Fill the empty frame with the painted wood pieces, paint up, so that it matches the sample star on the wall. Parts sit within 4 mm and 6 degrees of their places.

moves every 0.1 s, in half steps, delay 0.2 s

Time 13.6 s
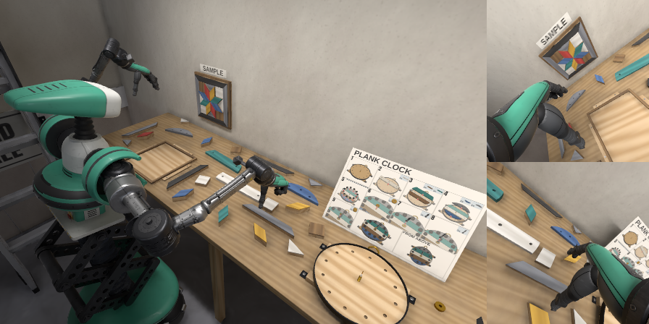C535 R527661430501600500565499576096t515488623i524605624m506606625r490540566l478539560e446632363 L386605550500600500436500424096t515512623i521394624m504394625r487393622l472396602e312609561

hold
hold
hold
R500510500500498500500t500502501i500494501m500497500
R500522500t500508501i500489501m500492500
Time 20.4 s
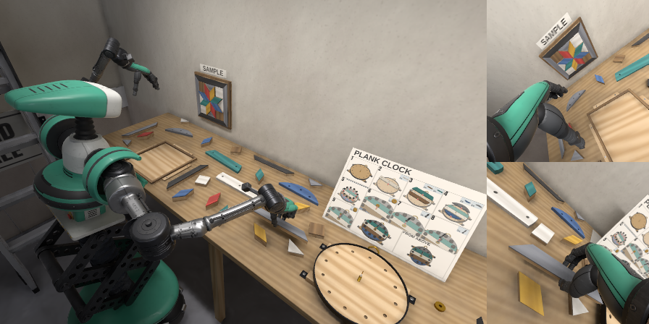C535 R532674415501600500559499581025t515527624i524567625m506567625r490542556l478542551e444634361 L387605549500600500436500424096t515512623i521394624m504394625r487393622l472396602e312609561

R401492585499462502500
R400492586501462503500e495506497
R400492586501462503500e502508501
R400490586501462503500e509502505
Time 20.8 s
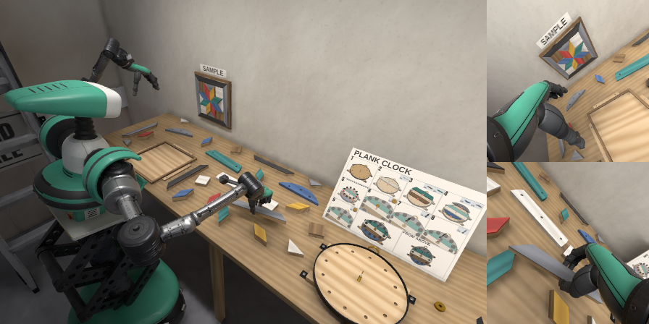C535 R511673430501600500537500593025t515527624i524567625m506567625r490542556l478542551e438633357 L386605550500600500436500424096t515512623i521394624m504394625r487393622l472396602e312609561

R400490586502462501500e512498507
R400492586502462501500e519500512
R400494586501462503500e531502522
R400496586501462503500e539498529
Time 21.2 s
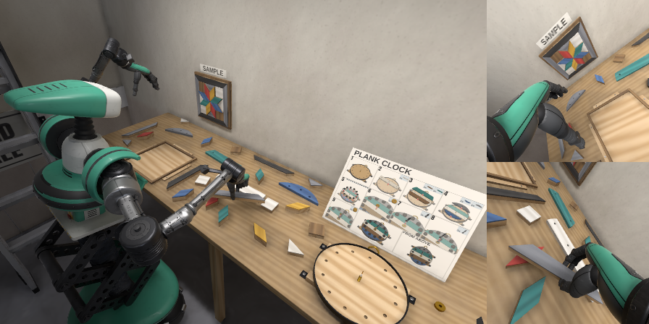C535 R490671448501600500511500599025t515527624i524567625m506567625r490542556l478542551e439634358 L386605549500600500436500424096t515512623i521394624m504394625r487393622l472396602e312609561

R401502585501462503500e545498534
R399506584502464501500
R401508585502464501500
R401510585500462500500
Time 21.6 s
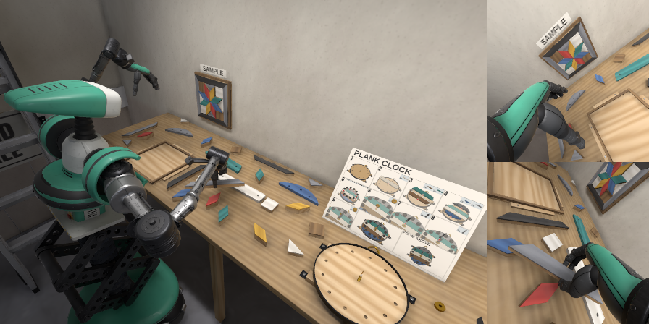C535 R469671465500600499483501599025t515527624i524567625m506567625r490542556l478542551e446634363 L386605549500600500436500424096t515512623i521394624m504394625r487393622l472396602e312609561

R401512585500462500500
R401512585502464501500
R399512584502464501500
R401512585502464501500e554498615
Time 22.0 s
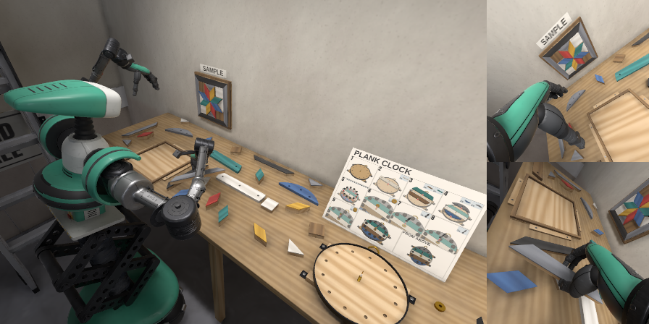C535 R448673483500600499458501591025t515527624i524567625m506567625r490542556l478542551e459633377 L386605550500600500436500424096t515512623i521394624m504394625r487393622l472396602e312609561

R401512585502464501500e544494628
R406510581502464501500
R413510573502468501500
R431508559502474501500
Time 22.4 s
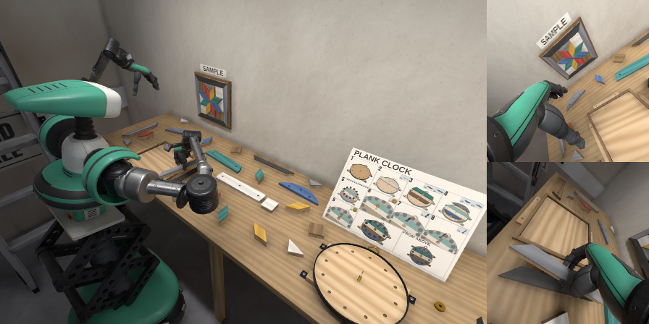C535 R428676500500600499436501576025t515527624i524567625m506567625r490542556l478542551e470633401 L386605550500600500436500424096t515512623i521394624m504394625r487393622l472396602e312609561

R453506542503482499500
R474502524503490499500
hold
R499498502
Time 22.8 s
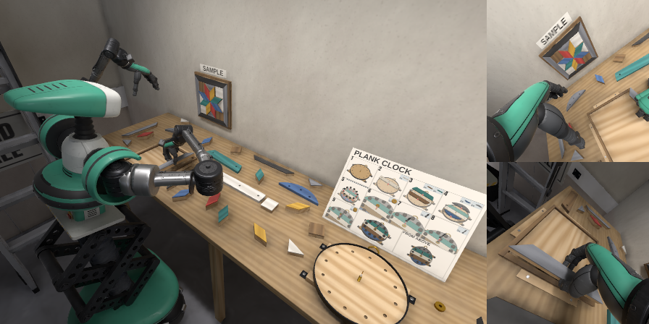C535 R414678511501600499423501564025t515527624i524567625m506567625r490542556l478542551e473634422 L386605550500600500436500424096t515512623i521394624m504394625r487393622l472396602e312609561

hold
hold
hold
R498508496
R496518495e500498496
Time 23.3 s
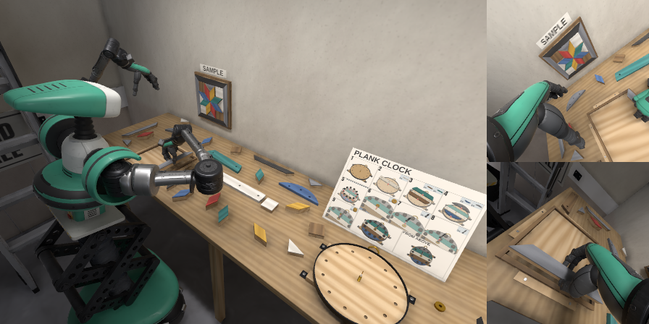C535 R414678512500600500423500564025t515527624i524567625m506567625r490542556l478542551e472634424 L386605550500600500436500424096t515512623i521394624m504394625r487393622l472396602e312609561

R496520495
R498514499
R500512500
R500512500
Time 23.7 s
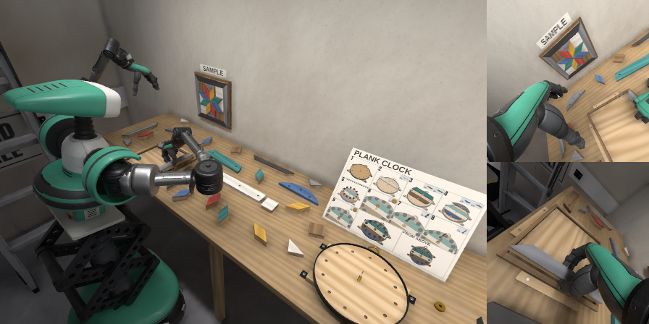C535 R413681511500600500423500564025t515527624i524567625m506567625r490542556l478542551e472634423 L386605550500600500436500424096t515512623i521394624m504394625r487393622l472396602e312609561

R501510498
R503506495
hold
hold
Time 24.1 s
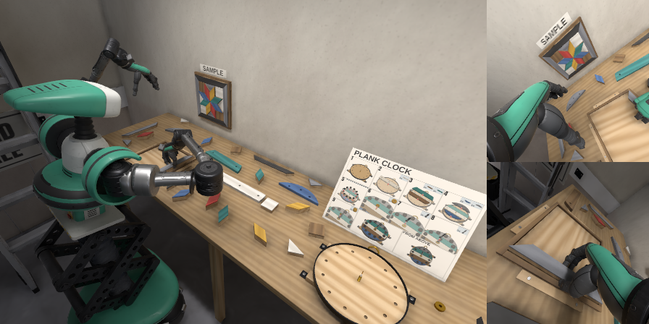C535 R414683511500600500423500564025t515527624i524567625m506567625r490542556l478542551e472635423 L386605550500600500436500424096t515512623i521394624m504394625r487393622l472396602e312609561

hold
R500500500t500506499i500498500m500497499
R500502500t500501500i500500501m500499500
Rt500499500i500501500m500501500
Rt500498500i500502500m500502500
Rt500498500m500502500
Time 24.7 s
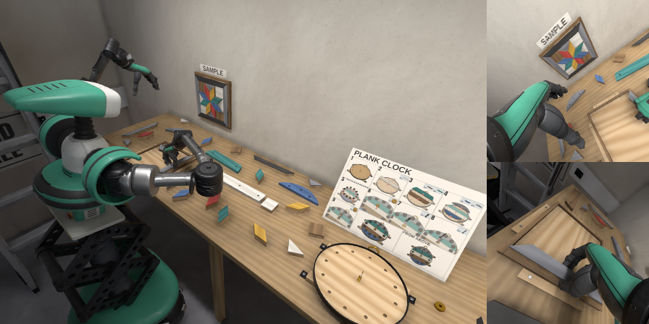C535 R414684511500600500423500564026t515526624i524568625m506567625r490542556l478542551e472636423 L386605550500600500436500424096t515512623i521394624m504394625r487393622l472396602e312609561

Rt500497500i500503500m500503500
Rt500496500m500504500r500499502l500499501
Ri500502500r501497503l501497503
R501498498i500502500r500499506l500499503 L497500501
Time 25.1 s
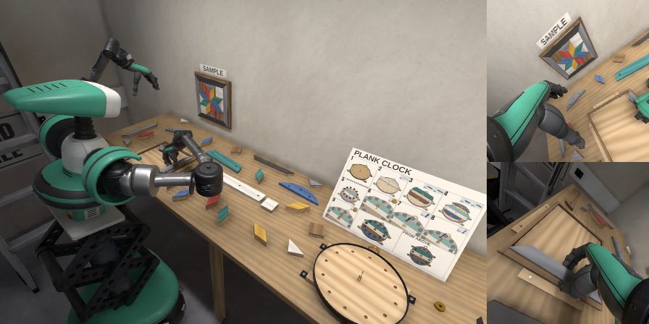C535 R414684511500600500423500564031t515524624i524570625m506570625r490542556l478542551e472636423 L386605550500600500436500424096t515512623i521394624m504394625r487393622l472396602e312609561

R501490498r500500504l501499505 L490506505e482500498
R503480499500502500500r500499503 L480516514e460502497
R516470501500508500500r500500502l501499504 L460528527e424506491
R539464501500516500500m500501500r500500502l500500502 L443540540e399516485
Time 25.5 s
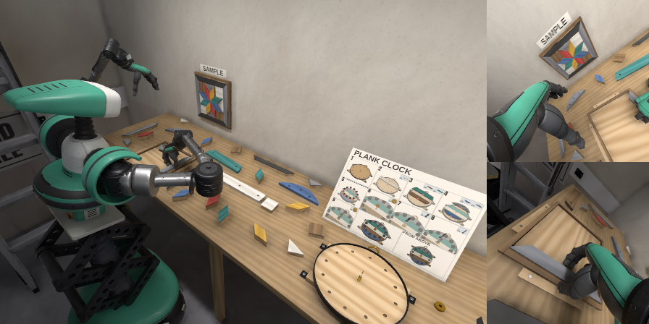C535 R414683510500600500423500564037t515521624i524573625m506573625r490540562l478540555e473636422 L386605550500600500436500424096t515512623i521394624m504394625r487393622l472396602e310609560

R572466502500528500500r500500502l500500502 L425552550e388538480
R599474500500538500500t500499500i500501500r500500502 L417560555
R619484501498546499500 L415566558
R631486501498548499500t500499500i500501500m500501500 L417564559
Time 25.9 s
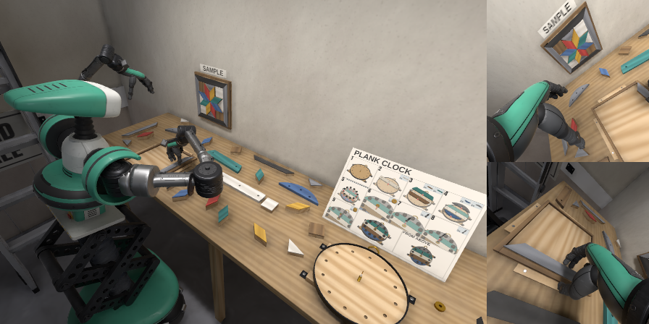C535 R422677511500600500431500572038t515521624i524573625m506574625r490540564l479539559e473633417 L375614558500600500435500424096t515512623i521394624m504394625r487393622l472396602e292613558

R634488500500550500500t500499500e493490458 L414564560
R632490499500552500500t500499500i500501500 L414562560
R631490501501552498500 L414562560
R634496500499550497500 L415564558
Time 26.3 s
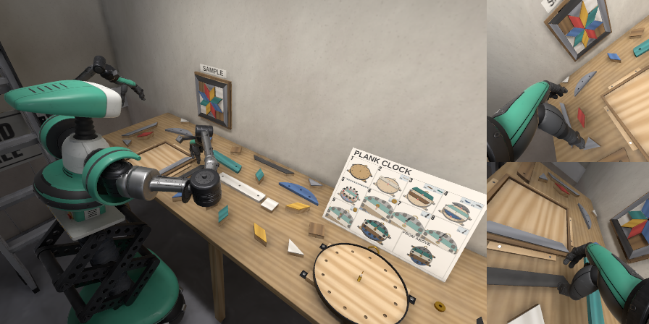C535 R448674511499600499459500591040t515520624i524574625m506575625r490540566l479539560e472633407 L357628570500600500435500424096t515512623i521394624m504394625r487393622l472396602e271626549

R634500503499550497500 L423558553
R633504502499552497500 L434550546e461524448
R633508502499552497500e503496514 L453534535e474520465
R633510502499552497500e504494521 L470522522e485514479
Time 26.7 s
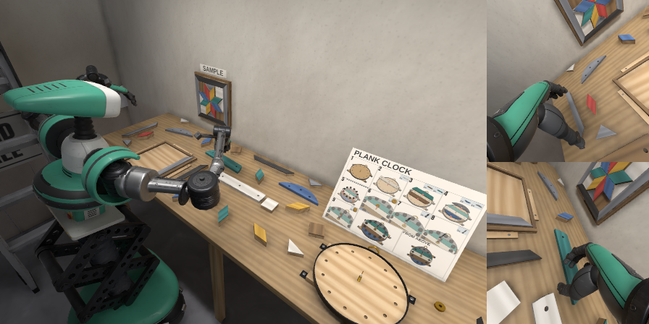C535 R476672511499600500495500600041t515519624i524575625m506575625r490540566l479539560e471632404 L339641581500600500435499424096t515512623i521394624m504394625r487393622l472396602e256633534

R634510503501550498500e504496531 L487510510
R633514502501550498500e505498538
R628514506499548497500
R622512512499544497500
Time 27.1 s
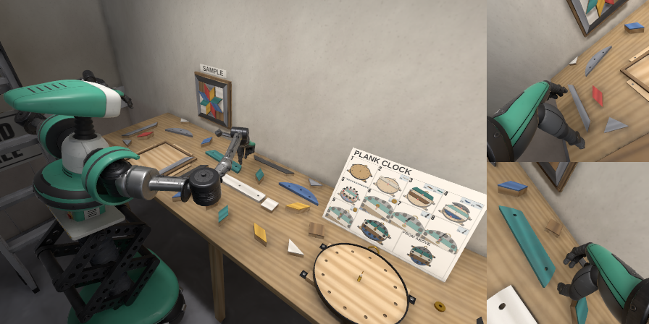C535 R504674512499600500532501595041t515519624i524575625m506575625r490540566l479539560e472631409 L332646586500600500435500424096t515512623i521394624m504394625r487393622l472396602e253636529

R602514521499534497500
R581514529499524497500
R552510530499512497500
R528508524
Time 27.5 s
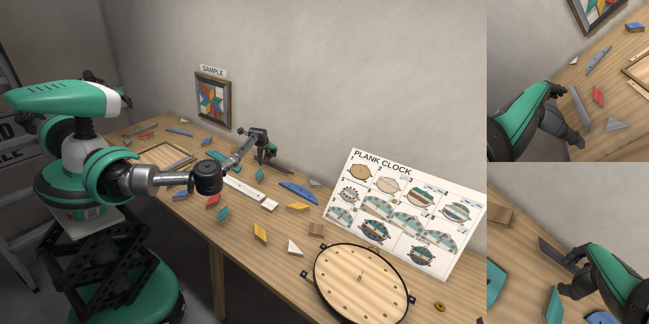C535 R529677514498600500559501581041t515519624i524575625m506575625r490540566l479539560e473632422 L332646587500600500435500424096t515512623i521394624m504394625r487393622l472396602e253636529

R509504515
hold
hold
R499500502501500498500
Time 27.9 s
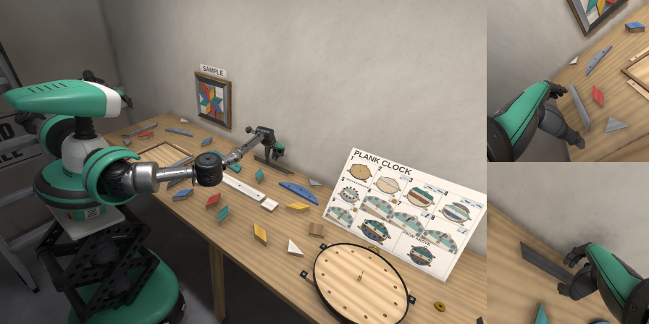C535 R537679519499600500563501577041t515519624i524575625m506575625r490540566l479539560e471633432 L332646587500600500435500424096t515512623i521394624m504394625r487393622l472396602e253636529

hold
hold
hold
R500504500
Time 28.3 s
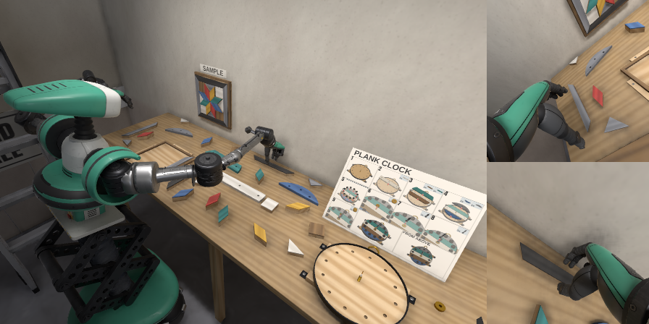C535 R537679519500600500563500577041t515519624i524575625m506575625r490540566l479539560e471633432 L332646587500600500435500424096t515512623i521394624m504394625r487393622l472396602e253636529

R501510503
R502518504
R501522503502500501500
R499520502
R500512500t500502500i500497500m500498500
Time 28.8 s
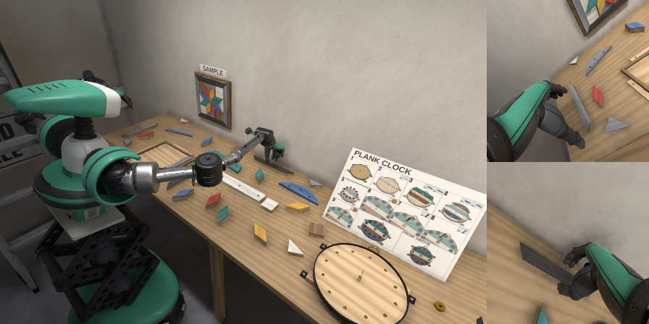C535 R537681519500600500563500577041t515519624i524575625m506575625r490540566l479539560e471634433 L332646586500600500435500424096t515512623i521394624m504394625r487393622l472396602e253636529

R498506496t500505499m500498499l500500499
R494504494t500502500i500498500m500498500l500499500
R498506496
R500510500t500501500i500497500m500498500
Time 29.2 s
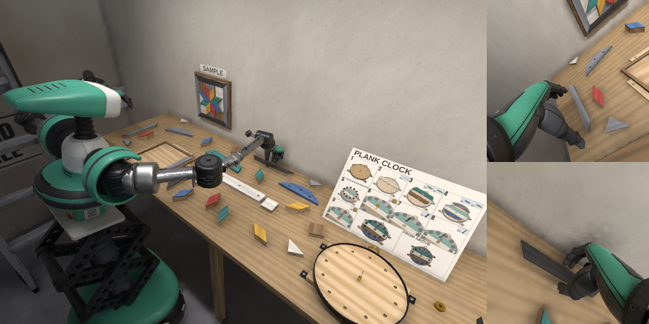C535 R537684520499600501563500577037t515521624i524573625m506573625r490540566l479539560e471635433 L332646587500600500435500424096t515512623i521394624m504394625r487393622l472396602e253636529

R501512503t500504500i500499500m500498500
R501510503t500504500m500501500l500501500
Rt500504500i500501500m500501500
R502500501t500504500
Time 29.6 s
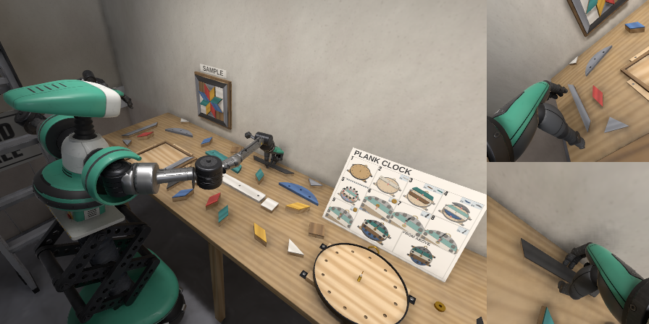C535 R537686519499600501563500577033t515523624i524571625m506571625r490540566l478538560e471636432 L332646586500600500435500424096t515512623i521394624m504394625r487393622l472396602e253636529

Rt500504500
Rt500504500
Rt500504500
Rt500500499i500499500
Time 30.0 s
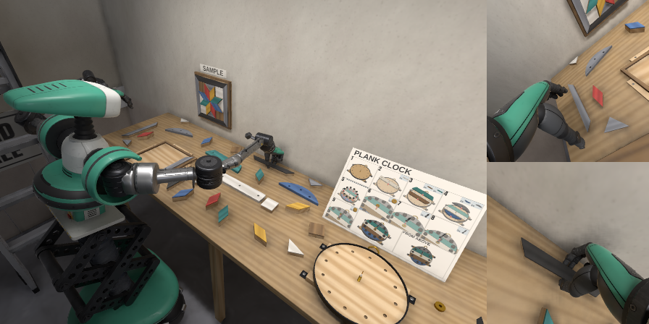C535 R537686520499600501563500577029t515528624i524572625m506572625r490540566l478539560e471636433 L332646586500600500435500424096t515512623i521394624m504394625r487393622l472396602e253636529

Rt500504498i499496499m500497499r500500499l501500499
Rt501508498i499494499m500495499r500500497l501500497
Rt501510498i499494499m500495499
Rr500500497l501500497
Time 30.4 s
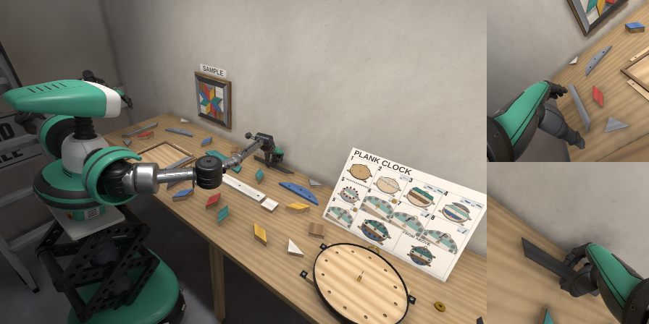C535 R537686520499600501563500577027t515530624i524571625m506572625r490540565l479539559e471636433 L332646586500600500435500424096t515512623i521394624m504394625r487393622l472396602e253636529

Rm500496499r500500497
Rr500500497l500500498
Rr500500497l500500498
hold
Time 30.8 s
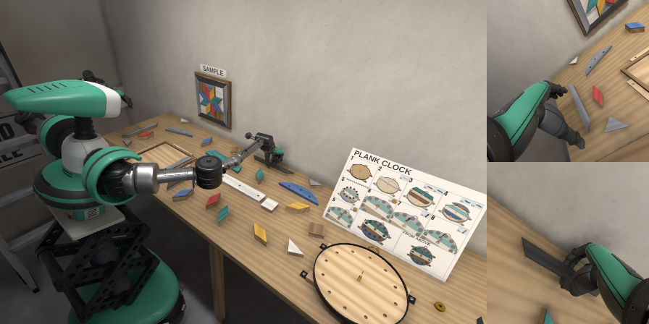C535 R537686520499600501563500577025t515530624i523570625m506571625r490540561l479539556e471636433 L332646586500600500435500424096t515512623i521394624m504394625r487393622l472396602e253636529

Rr500501497l500501498
hold
hold
Rr499501499l500501498
hold
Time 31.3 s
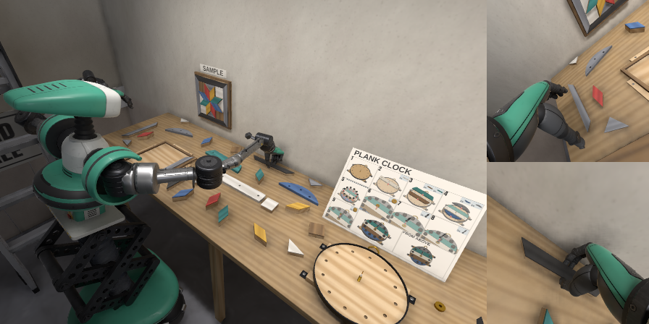C535 R537686520499600501563500577025t515530624i523570625m506571625r490541557l479540553e471636433 L332646587500600500435500424096t515512623i521394624m504394625r487393622l472396602e253636529

hold
Rr500502499
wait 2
R500488500
R498478499
R496462495e502478492
R489452491
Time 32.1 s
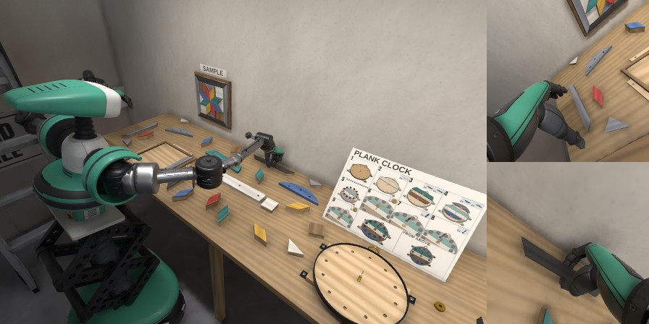C535 R537685520499600501563500577025t515530624i523570625m506571625r490543556l478541551e471636433 L332646587500600500435500424096t515512623i521394624m504394625r487393622l472396602e253636529

R475452483 L498500499501500498500
R454464479
R427478486 L499498497
R404486500
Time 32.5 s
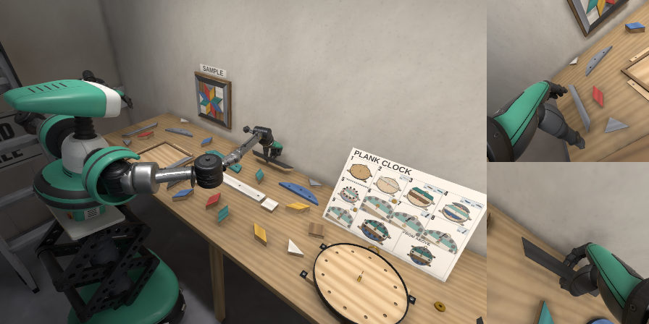C535 R533676517500600501563499577025t515530624i523570625m506571625r490543556l478541551e472632428 L332646587500600500435500424096t515512623i521394624m504394625r487393622l472396602e252636529

R385488519
R373488535e499484490
R369488542498502499500
R367488540
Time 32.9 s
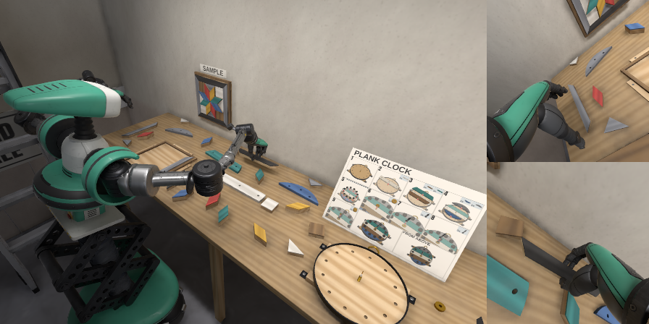C535 R513673518500600501563499577025t515530624i523570625m506571625r490543556l478541551e472630417 L332646586500600500435500424096t515512623i521394624m504394625r487393622l472396602e252636529

R367488540
R369488542501500503500e499488537 L500500500
R372494541e496482549
R370500540e493482557
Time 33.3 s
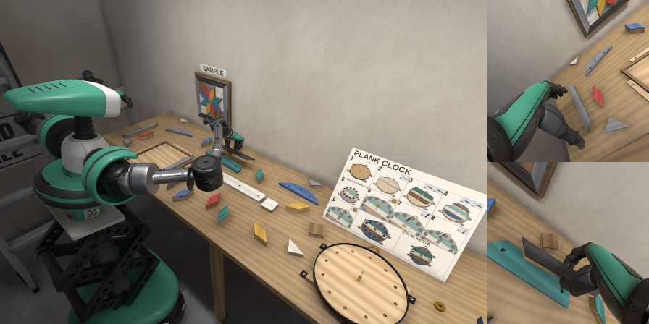C535 R485671526501600500564499577025t515530624i523570625m506571625r490543556l478541551e472628420 L332646586500600500435500424096t515512623i521394624m504394625r487393622l472396602e252636529

R370504540
R370510540500502500500
R370514540
R370516540e471494590
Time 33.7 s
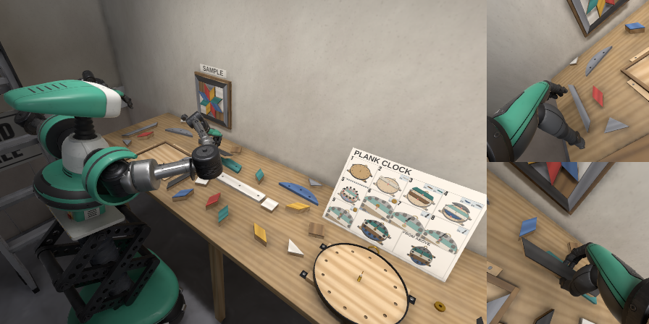C535 R458672534500600500564500576025t515530624i523570625m506571625r490543556l478541551e471625431 L332646586500600500435500424096t515512623i521394624m504394625r487393622l472396602e252636529

R370516540e461492594
R373516539e454494594
R379514536e451502587
R394514531e446500580
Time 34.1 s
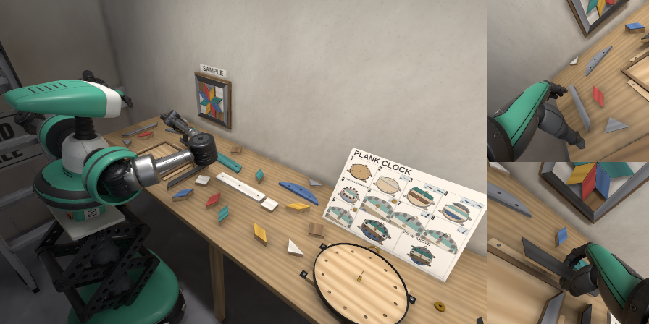C535 R431675542500600500565500576025t515530624i523570625m506571625r490543556l478541551e465624450 L332646586500600500435500424096t515512623i521394624m504394625r487393622l472396602e252636529

R422508525e458502557
R448504515e471504536
R475502506e484502518
hold
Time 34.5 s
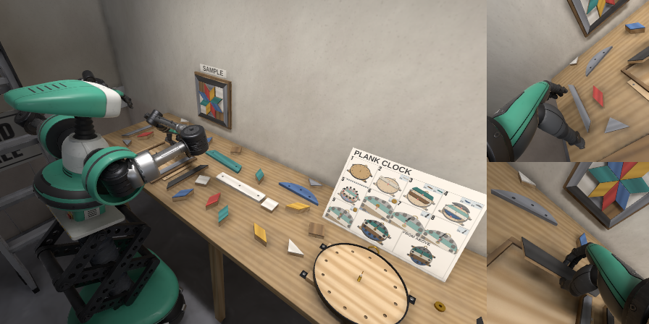C535 R411678548500600500565500576025t515530624i523570625m506571625r490543556l478541551e455623466 L332646587500600500435500424096t515512623i521394624m504394625r487393622l472396602e252636529

hold
Rt500509498i500495499m499495499
R500498500500502500500
hold
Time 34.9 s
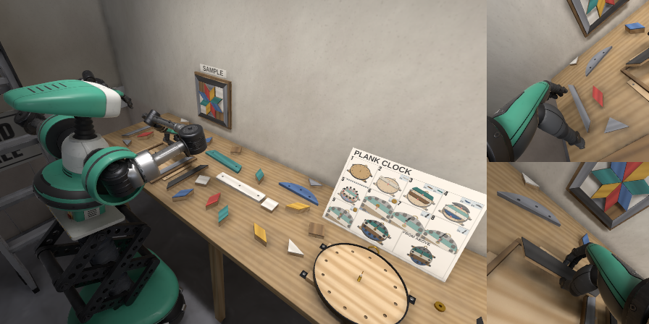C535 R409678549500600500565500576025t515530624i523570625m506571625r490543556l478541551e453624468 L332646586500600500435500424096t515512623i521394624m504394625r487393622l472396602e252636529

hold
R501500498
hold
R502506501
R500510504501498498500
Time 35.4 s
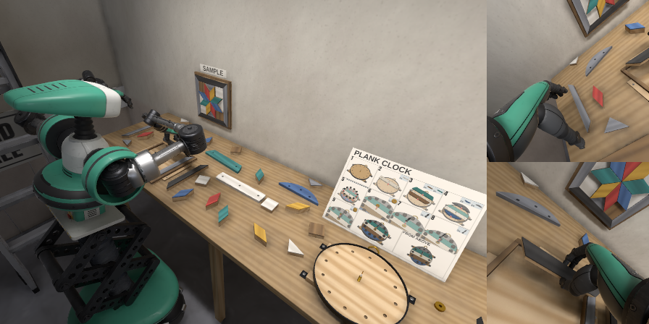C535 R409678549500600500566500575025t515530624i524570625m505571625r490543556l478541551e453624468 L332646586500600500435500424096t515512623i521394624m504394625r487393622l472396602e252636529

R500514504
R500514500
R499512497
R498508496
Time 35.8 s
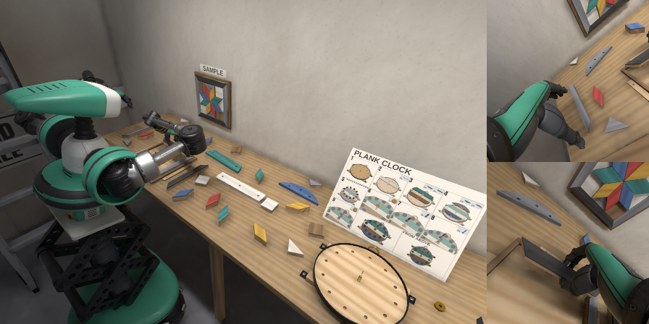C535 R409680550501600500565499576025t515530624i524570625m505571625r490543556l478541551e453625469 L332646586500600500435500424096t515512623i521394624m504394625r487393622l472396602e252636529

R498510496
R499510497
R500508500
R501504503
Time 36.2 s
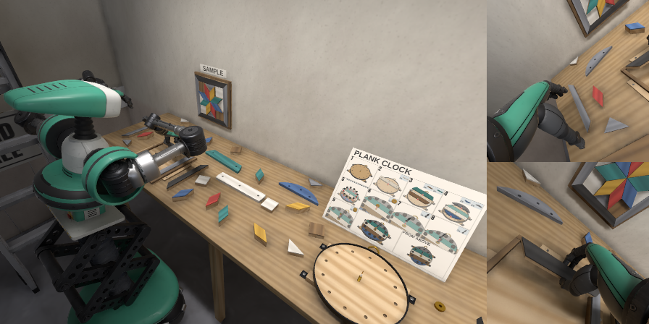C535 R409683549501600500565499576025t515530624i524570625m505571625r490543556l478541551e453626469 L332646586500600500435500424096t515512623i521394624m504394625r487393622l472396602e252636529

hold
R502498501
hold
hold
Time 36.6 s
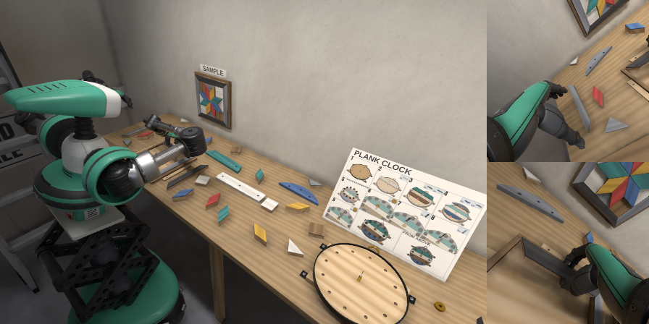C535 R409684549501600500565499576025t515530624i524570625m505571625r490543556l478541551e453627469 L332646586500600500435500424096t515512623i521394624m504394625r487393622l472396602e252636529

R500500500t500507498i500496499m500496498
R500502500t500502500i500499500m500499500
Rt500499500i500501500m500501500
Rt500499500i500502500m500502500
Rt500499500i500502500m500502500
Rt500498500i500503500m500503500
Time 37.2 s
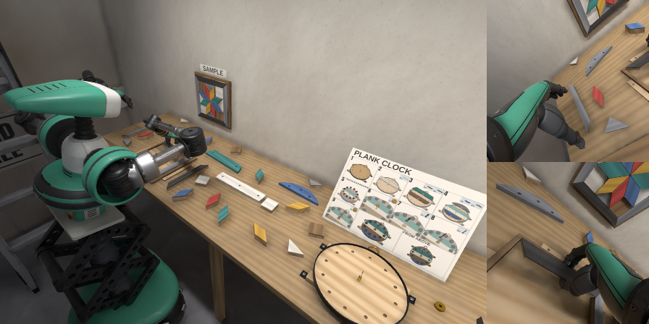C535 R409684550500600500565499576027t515529625i524571625m506571625r490543556l478541551e453627469 L332646586500600500435500424096t515512623i521394624m504394625r487393622l472396602e252636529

Rt500493500i500505500m500505500r500499501l500499501
Rt500490500r500499502l501498503
Ri500501500m500501500r500498506l501499505
Rm501499500r500499504l500499503
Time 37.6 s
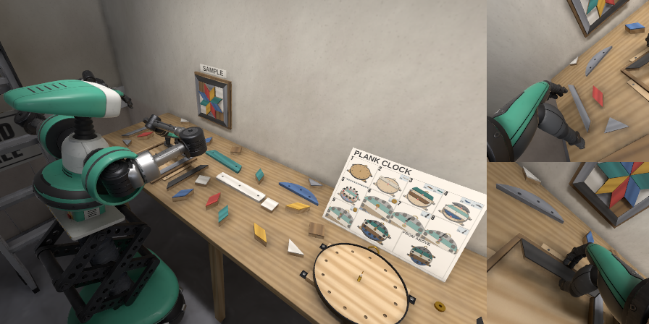C535 R409684550500600500565499576034t515526625i524575625m506575625r490543556l478541551e453627469 L332646586500600500435500424096t515512623i521394624m504394625r487393622l472396602e252636529

Rr500498504l500500502
Rr500498503l500500502 Li501500500r500513502l500503502
Rr500499503 Li502500500m501500500r500546492l502524507
Rl500500502 Li502500500m502500500r502560468l506556494
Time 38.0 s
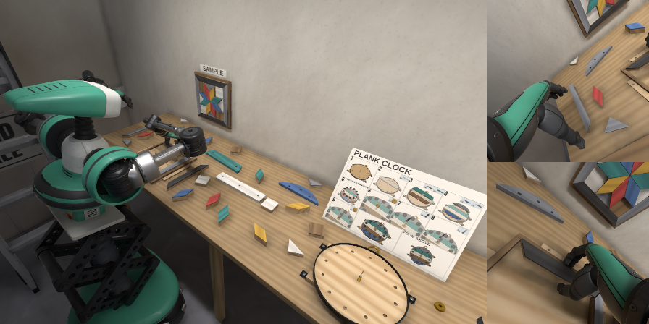C535 R409684550501600500565499576043t515518624i524576625m506576625r490540561l478539555e453627469 L332646586500600500435500424096t515512623i521394624m504394625r487393622l472396602e252636529

Rr500501501 Lr503546450l507559464
Rr500501501l501500502 Lr502518456l504534454
Rr500501501 Lr501503477l501506469
Rr500500501 Ll500499488
